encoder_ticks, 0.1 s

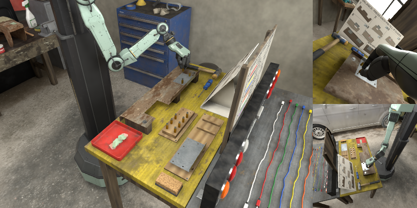R joints -75 8 114 -33 -94 44, 311 458 915, 7 3 -100, 94 34 8, 0, tips 20 46 148, 22 68 149, 8 54 76, -14 52 67. Torso joints 665. Base. Camera 1221 -414 1628, -63 46 -63, 60 80 -1
1197,2143,3348,1676,974,2547,0,20,46,148,22,68,149,8,54,76,-14,52,67,665,0,0,2048

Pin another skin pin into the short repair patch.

1201,2143,3345,1684,974,2548,0,23,64,142,25,50,142,8,53,76,-14,52,67,665,0,0,2048
